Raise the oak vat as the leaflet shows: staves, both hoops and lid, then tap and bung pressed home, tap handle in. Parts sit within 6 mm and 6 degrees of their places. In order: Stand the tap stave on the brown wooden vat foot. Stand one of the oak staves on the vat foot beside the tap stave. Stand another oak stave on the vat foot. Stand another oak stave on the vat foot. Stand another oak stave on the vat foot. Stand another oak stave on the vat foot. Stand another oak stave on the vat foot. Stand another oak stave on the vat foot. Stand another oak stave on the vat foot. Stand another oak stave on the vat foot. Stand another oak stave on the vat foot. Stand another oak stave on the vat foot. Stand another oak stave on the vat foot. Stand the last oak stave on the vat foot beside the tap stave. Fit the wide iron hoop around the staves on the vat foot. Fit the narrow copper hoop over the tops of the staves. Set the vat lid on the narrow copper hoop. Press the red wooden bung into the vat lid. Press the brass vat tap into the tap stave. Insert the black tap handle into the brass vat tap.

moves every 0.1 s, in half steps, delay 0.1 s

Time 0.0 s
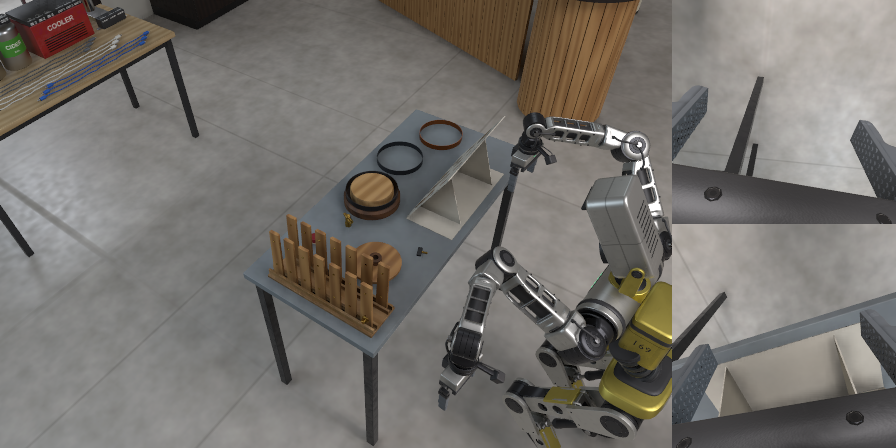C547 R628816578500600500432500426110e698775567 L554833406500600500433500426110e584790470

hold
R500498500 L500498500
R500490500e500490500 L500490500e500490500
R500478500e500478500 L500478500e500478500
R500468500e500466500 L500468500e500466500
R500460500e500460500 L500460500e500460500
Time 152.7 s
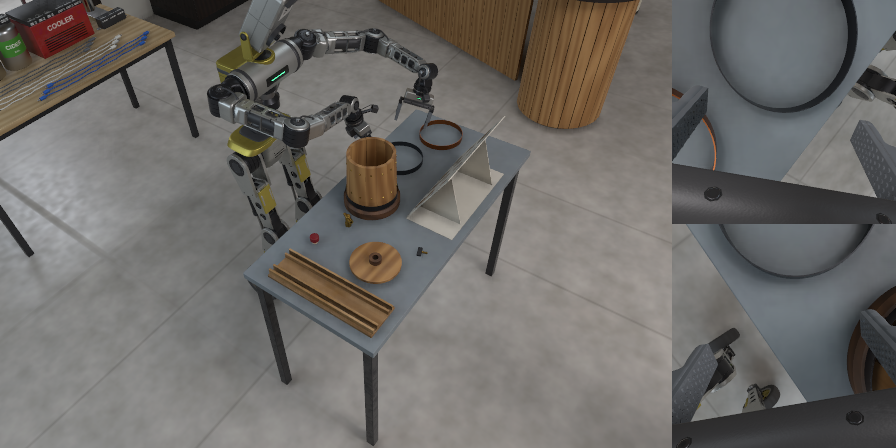C547 R508853674527595513549498413110e448785613 L553850700472593478408480535110e516790760

R547570511507526493500 L535584499475578481500
R533564509506522493500 L525574499479566483500
R518548504503514495500 L514552501486544487500
R508528502503508496500 L506532501493524493500
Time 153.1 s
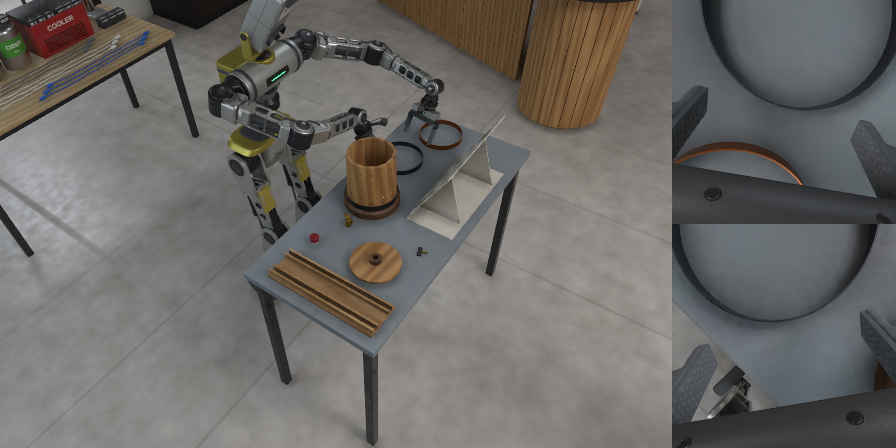C547 R515865676533594512535499406110e449793619 L558865700471593477432497573110e516796753

R502512498 L502514500
hold
hold
hold
R502518500 L498516498
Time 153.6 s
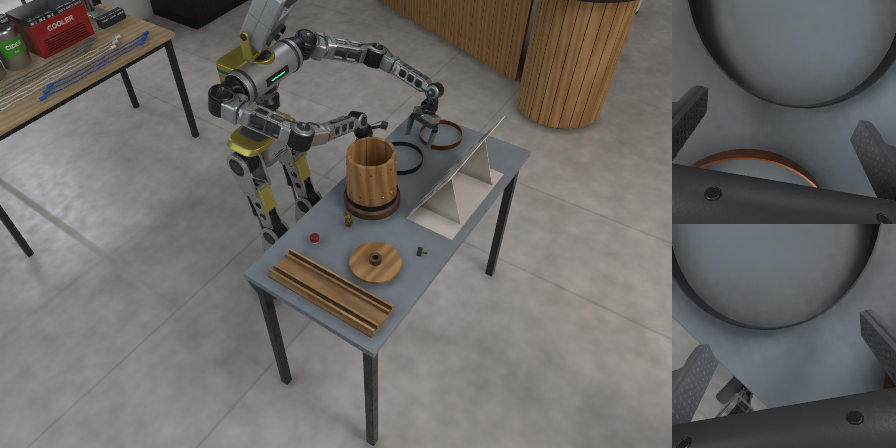C547 R516867676534593512533500406110e448795620 L558868700472593477437500577110e516797751

R504536499 L498532498
R506544499 L496542497
R508540502 L497540495
R507528504 L493528494
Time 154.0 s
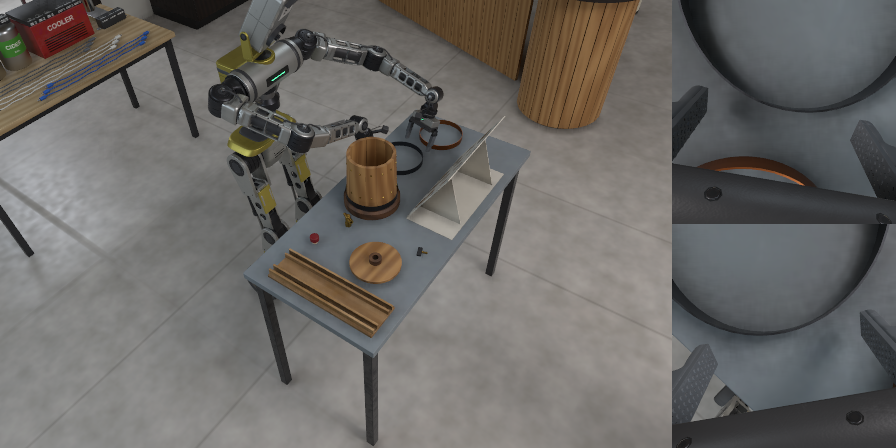C547 R517875676534593512533500406110e448800624 L558875699472593477436499577110e516801748

R507514504 L493514494
R509504504 L493504494498500498500
R510502502 L493502494
R507500504 L495500495500500500500
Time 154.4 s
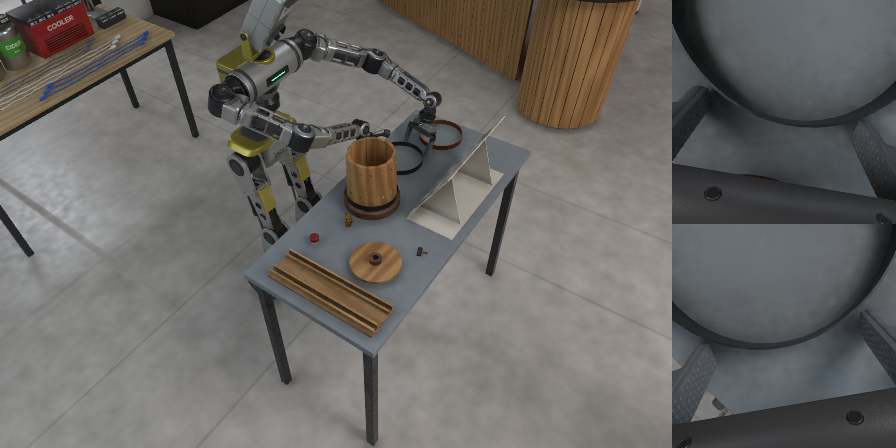C547 R518878676534593512533500406110e448801627 L556877698473593477437500577110e515802748

R505500503 L495500495
hold
hold
R504496503 L495496497
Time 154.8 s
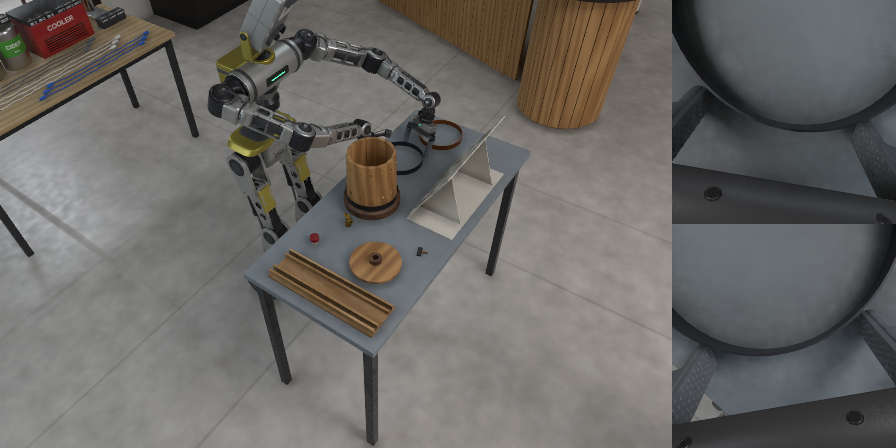C547 R519878677533594512533500406110e448801627 L556877698473594477436500577110e515802748

R504488503 L495488495
R502470500 L495470495
R500450498 L493452493
R499428494 L490430488
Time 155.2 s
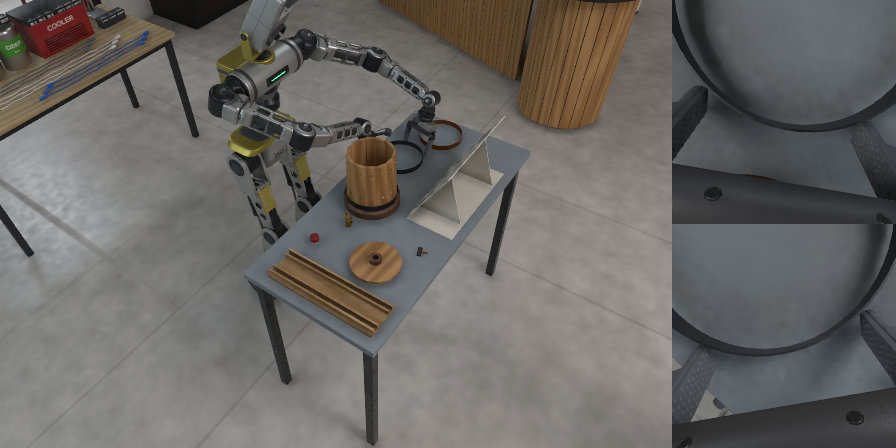C547 R519874676533594512533500406110e449798625 L556873697473594478436500577110e515799751

R498410489 L489412484
R495396487e504438460 L488398479
R493388484e500434459 L486390477
R493386484e497436463 L484386476
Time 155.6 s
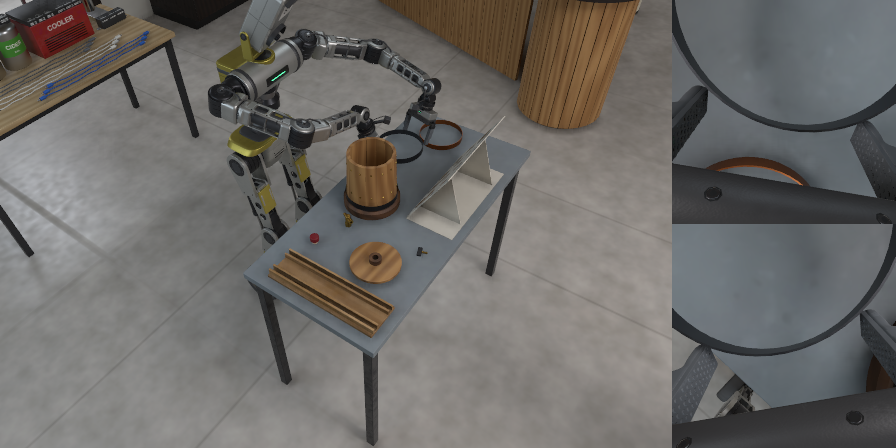C547 R518858674533594511533500406110e449789618 L555857695473594478436500577110e516793755

R493386484 L484388476
R493386484 L484388476
R493388482 L485388474
R489398473 L480396467
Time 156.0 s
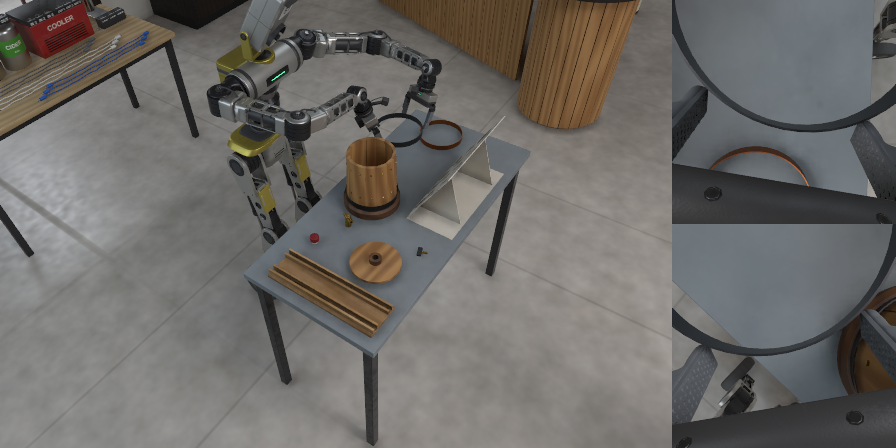C547 R515834670533594511533500406110e448776611 L553834691473594478436500577110e518786756

R483410464 L474412456
R474434446 L466436438
R465456430 L457456422
R458476414 L450476406
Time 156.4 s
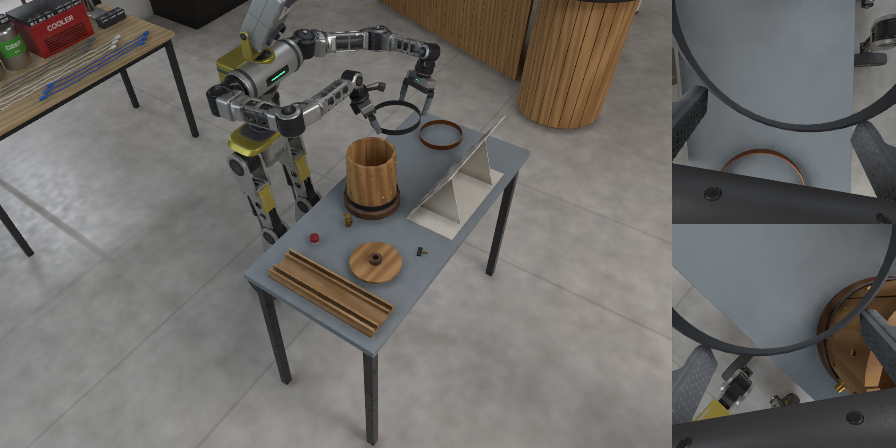C547 R511816662533594511533500406110e443767603 L548816683473594478436500577110e520780751

R454486405 L445488397
R451492400 L442494392e508494430
R450494402 L442494394
R452496407 L445496399
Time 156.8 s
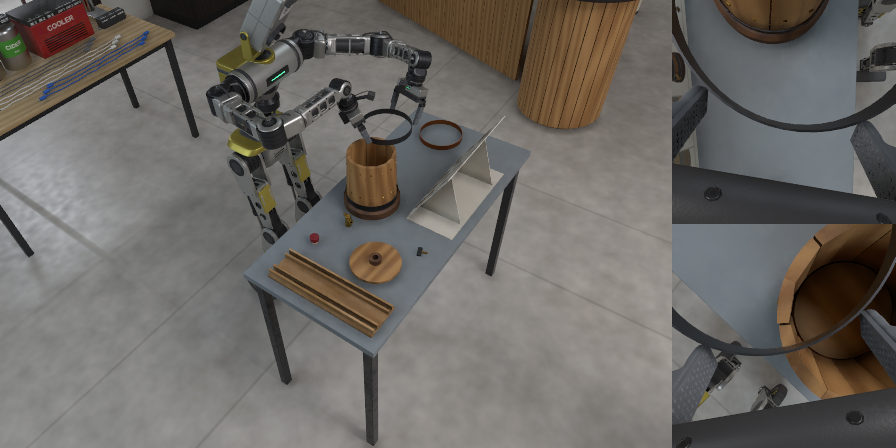C547 R501812642533594511533500406110e429767587 L538812663473594478436500577110e522779738

R456500414 L448500406
R465504430 L457504422
R474506446 L465506440
R484506466 L475506460
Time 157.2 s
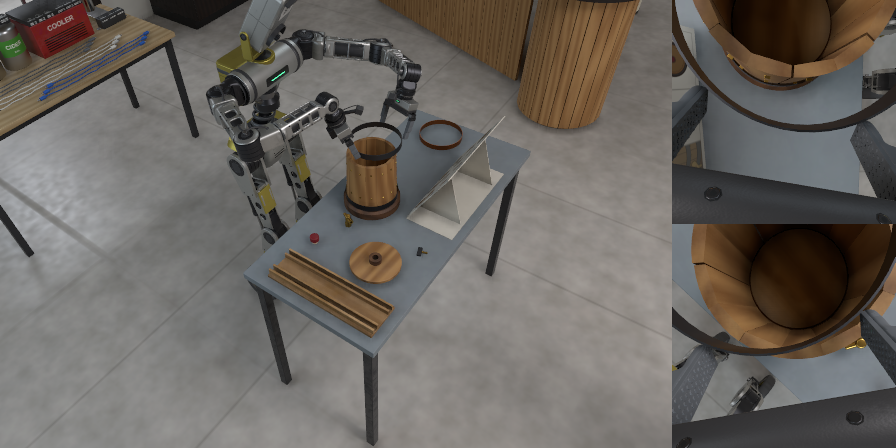C547 R490813622533594512533500406110e410769576 L527813643473594478436500577110e521779721

R493504484 L484504476
R499502496 L490502488
hold
hold
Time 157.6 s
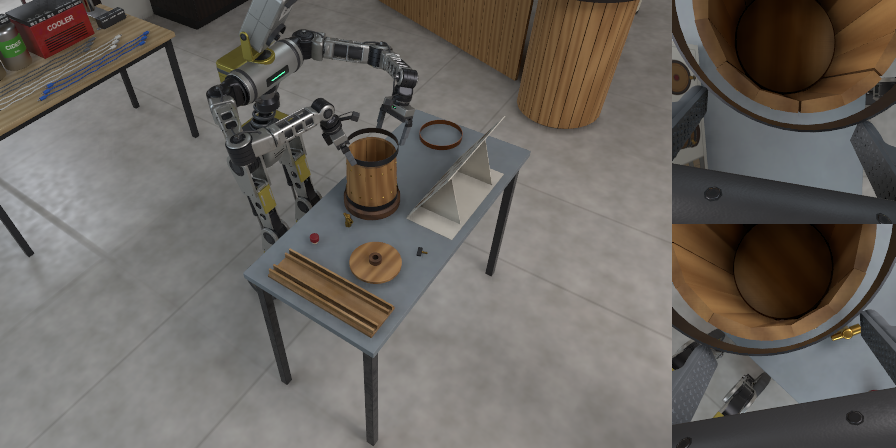C547 R488814618533594512533500406110e408770575 L525814639473594478436500577110e521779719

hold
R502506502 L493506494
R500514502500500498500 L493514494
R501520504 L493520496
R501522504 L493522496
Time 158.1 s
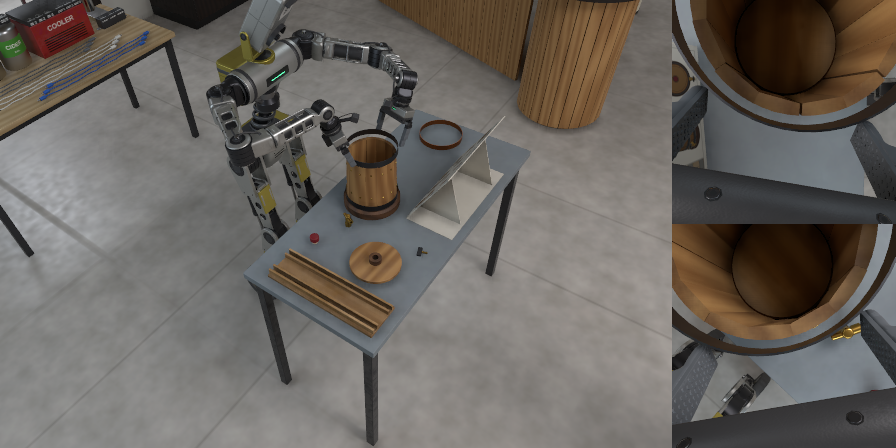C547 R488816618533594511532500405110e408771575 L525816639473594478436500577110e521780719

R503528505e498506498 L495530497
R504536503 L495538497
R504540503 L495542497
R504542503 L495544497
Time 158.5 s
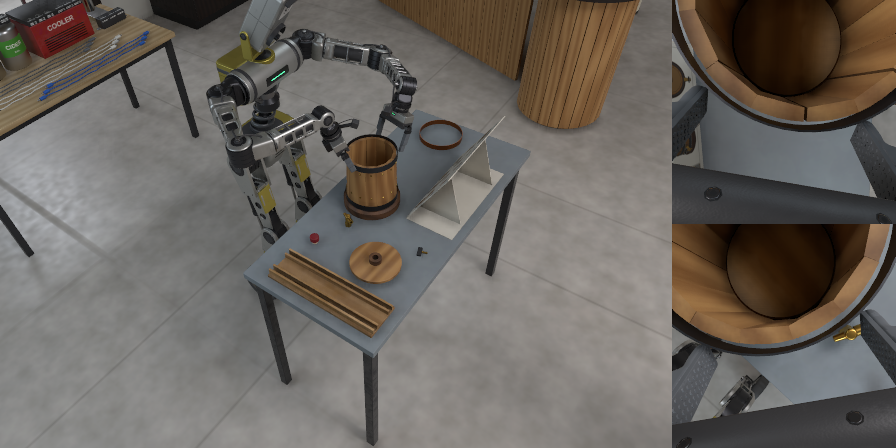C547 R488823618533594511532500405110e407774575 L525823639473594478436500577110e520784720

R504550503 L495550497
R504558503 L495560497
R504564503 L495566497
R502566502 L495566497498502500500
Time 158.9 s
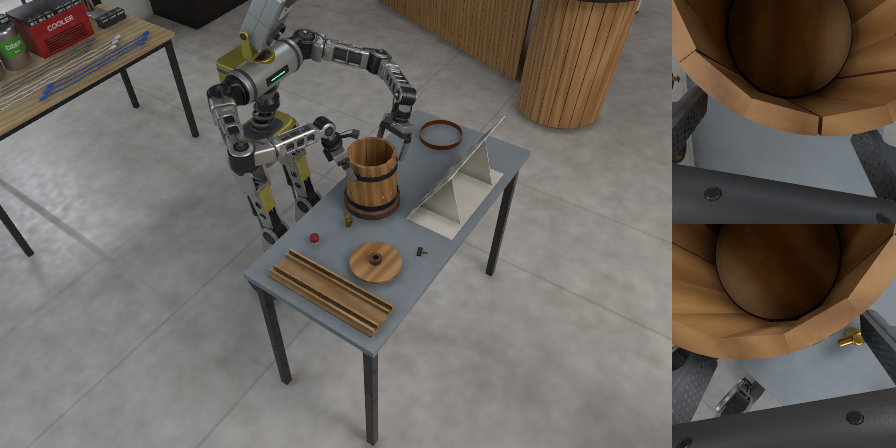C547 R488835618533594511533500405110e407780575 L525835639473594478436500577110e519790720

R502564502 L495568497
R504562503 L495564497
R504546503 L495548497
R504526503 L495528497
